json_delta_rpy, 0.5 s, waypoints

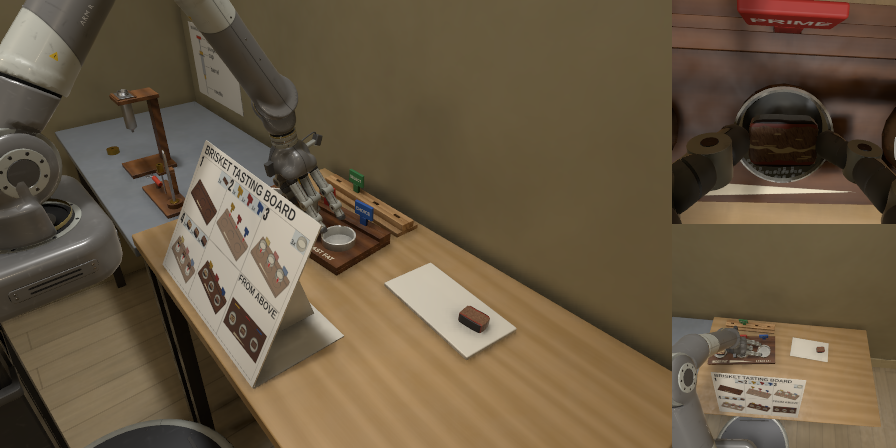R 601 43 67, 17 -2 -98, 4 -100 3, 46, tips 0 -36 176, 30 107 171, 0 33 178, -30 111 168. Base. Camera 34 -770 651, 54 65 -54, 76 -65 -1

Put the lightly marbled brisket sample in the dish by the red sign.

{"arm": {"position": {"x": 0.1, "y": 0.1, "z": 0.7}, "grip": 0.32, "thumb": {"thumb_x": 0.0, "thumb_y": -2.3, "thumb_z": 0.0}, "index": {"index_x": 0.0, "index_y": -0.3, "index_z": 0.2}, "middle": {"middle_x": 0.0, "middle_y": 2.2, "middle_z": 0.1}, "ring": {"ring_x": 0.0, "ring_y": 0.6, "ring_z": 0.3}}}
